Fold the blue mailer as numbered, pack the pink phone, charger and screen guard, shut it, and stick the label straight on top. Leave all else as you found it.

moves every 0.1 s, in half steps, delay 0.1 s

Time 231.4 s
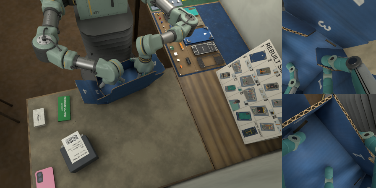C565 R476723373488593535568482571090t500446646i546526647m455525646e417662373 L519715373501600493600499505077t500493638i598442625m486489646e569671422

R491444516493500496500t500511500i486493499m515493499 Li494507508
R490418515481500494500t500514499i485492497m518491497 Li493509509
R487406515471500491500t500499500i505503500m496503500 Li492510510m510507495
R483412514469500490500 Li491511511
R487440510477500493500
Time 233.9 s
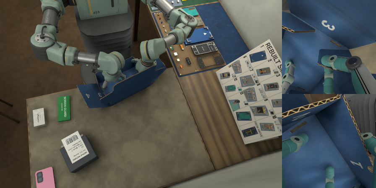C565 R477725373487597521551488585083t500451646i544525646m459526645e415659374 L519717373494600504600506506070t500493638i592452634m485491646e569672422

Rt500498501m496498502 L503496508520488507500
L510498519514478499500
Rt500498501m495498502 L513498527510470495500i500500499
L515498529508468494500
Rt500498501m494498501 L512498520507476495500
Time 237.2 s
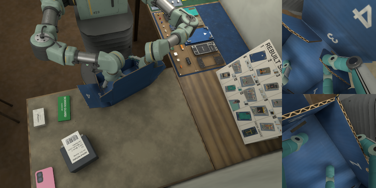C565 R477724374487597521550488586075t500450647i534520648m460526647e415659374 L521717379491599514596505528074t500495640i595445629m484487647e570673423

hold
hold
hold
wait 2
Ri490494499
hold
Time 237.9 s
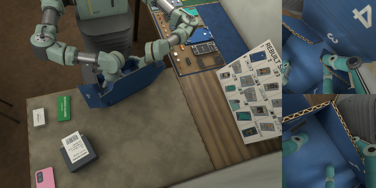C565 R477724374487597521550488586070t500450647i528516648m460526647e415659374 L521717379491599514596505528074t500495640i595445629m484487647e570673423

hold
hold
hold
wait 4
R498514499509500505500 L496500505500502500500
R498514499515500507500 L496500505500506500500
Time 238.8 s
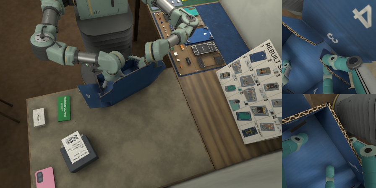C565 R477724374487597521550488586067t500450647i524514649m460526647e415659374 L521717379491599514596505528074t500495640i595445629m484487647e570673423

R500514497518500510500 L498500506500508500500
R500514497518500510500 L498500506500508500500
R498514499518500510500 L496500507500508500500
R498514499518500510500 L495500506500506500500
R498514499515500507500 L496498505500504500500
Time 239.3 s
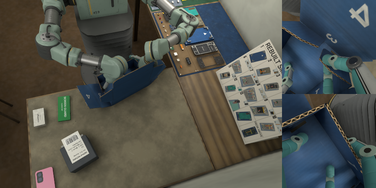C565 R477724373482594529551484585067t500450647i524514650m460526647e421659374 L521717380492599513597505524074t500495640i595445629m483488647e571673424

hold
hold
hold
L495498503494502495500
L496498505487502491500
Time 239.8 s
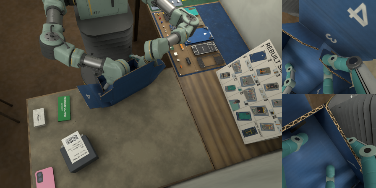C565 R477723373479592533551482584067t500450647i525514650m461526647e423659375 L521717380492599513597505522074t500495640i595445629m483488647e571673424

L495498506480500486500
L495498506478500486500
L495498506478500486500
R496514502 L496498505480500486500
R496508502 L495498503487500491500
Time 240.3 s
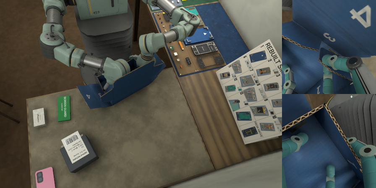C565 R477723373478592533551482584067t500450647i525514650m461526647e424659375 L521717381501600499598500521074t500495639i595445629m484488647e573673425

R496504502506502500500 L497498500
R496502502506508500500 L499498492497506497500t500495496
R496502502504514501500 L501498483498512499500t500496496
R497504503503518500500 L502498476498518499500t500498497i500499501
R497504503503520500500m496499501 L505498473498518499500i499500502m510510494
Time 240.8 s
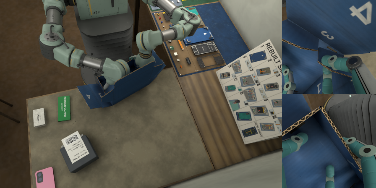C565 R477723373480591535554481582067t500450647i524512649m459526647e423659375 L521717379504600493599497517075t500494638i596445628m485487647e572672425

R497504503503522500500i494499498 L505498473498518499500i497501503
R497504503503522500500 L504498474498518499500i494504507
R497506503503522500500m497500500 L502500473498518499500
R496506505503522500500 L501500474498518499500
R498506506503522500500 L501500474498518499500
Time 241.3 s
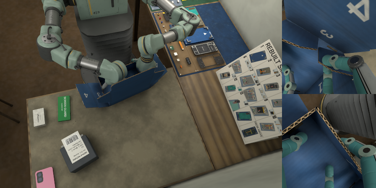C565 R478723373485592537564480574067t500449647i523512649m459525647e420661374 L522717373503600493600498504075t500495638i598443626m485488646e571671424

R498506506503520500500 L501500474498518499500i502500498
R497504503503516500500 L500500482
L499500492497506497500i503501497
R496504505 Li503502498
hold
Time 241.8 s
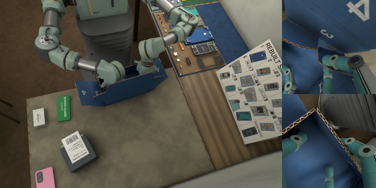C565 R478723373489592539572481567067t500449647i522511649m458525647e419662374 L522717369502600493600498493076t500495638i600442625m485489646e569670422

hold
L499500504498496499500
L499500507497490500500
L499500510496488499500
L498500512496486499500
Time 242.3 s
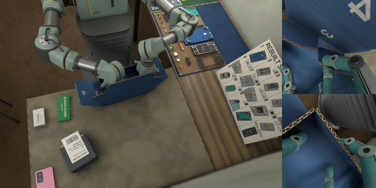C565 R478723373489592539572481566067t500449647i522511649m458525647e418662374 L522717369502600492600497496077t500495638i601444624m485489646e569670422

L497500513497486497500
R496500505503502500500e501512498 L495502512497486497500e500516500
R495480509501502498500e494496500
R491454513497502497500 L496502505498494499500
R489424517487502494500
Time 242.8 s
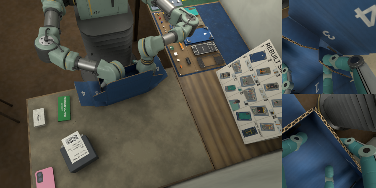C565 R478723374489591539572480566067t500449647i521511648m457525647e418662373 L522717370503600491600497504077t500496638i603446623m485488646e570672423

R489406517475502489500
R485404514468500488500
R488434511477500490500
R493466505
hold
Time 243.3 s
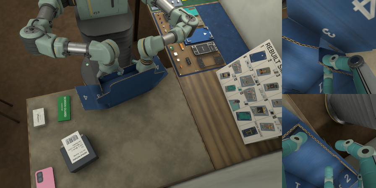C565 R476706376495597523572487569066t500449647i518511647m456525647e409650375 L522717371503600491600497505077t500496638i603445623m485489646e570672423

R500498500500500500500 L499500502
hold
hold
L499498502500500500500
hold
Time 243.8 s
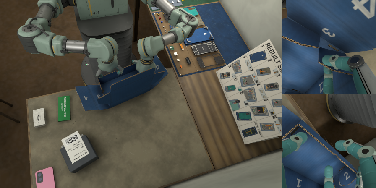C565 R476705376496597522572487569066t500449647i518511647m456525647e409650375 L522717371503600492600497505077t500496638i603444623m485489646e570672423

L499498502
R499496502
hold
R497492495501502496500t500505499i499499499m505498499
R492484469505506488500t500511499m510495499
